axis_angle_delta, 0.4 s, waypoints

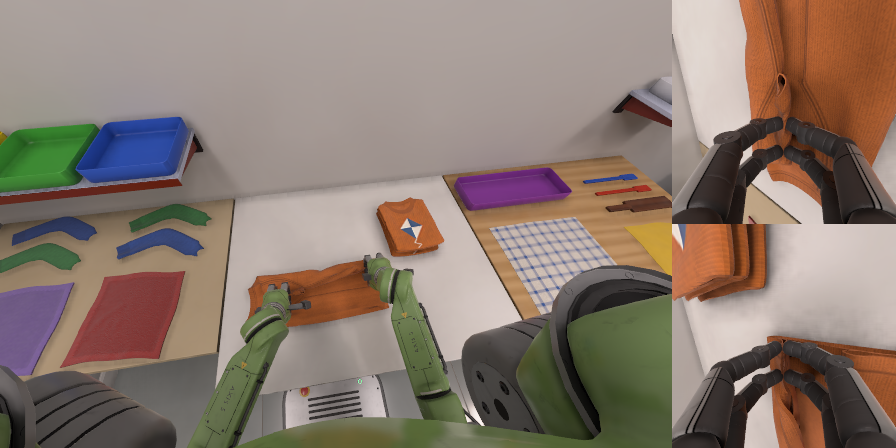R 431 -177 849, 58 0 -82, -82 0 -58, 0, tips 18 -9 145, 18 7 144, -18 7 144, -18 -9 145. L 374 117 860, 58 0 -82, -82 0 -58, 0, tips 18 8 145, 18 -8 145, -18 -8 145, -18 8 144. Base. Head -8 55. Camera 102 -10 1600, 57 -8 -82, -14 -99 0

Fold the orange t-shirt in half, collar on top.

right position: -0.3 0.0 0.1; rotation: 0.99 -0.03 0.12 0.1; gripper: 2.0; thumb: 0.0 -1.0 0.1; index: 0.0 1.3 0.2; middle: 0.0 1.3 0.2; ring: 0.0 -1.0 0.1
left position: -0.1 0.0 0.1; gripper: 1.9; thumb: 0.0 1.1 0.2; index: 0.0 -1.2 0.2; middle: 0.0 -1.1 0.2; ring: 0.0 1.2 0.2
base: 0.0 0.0 0.0
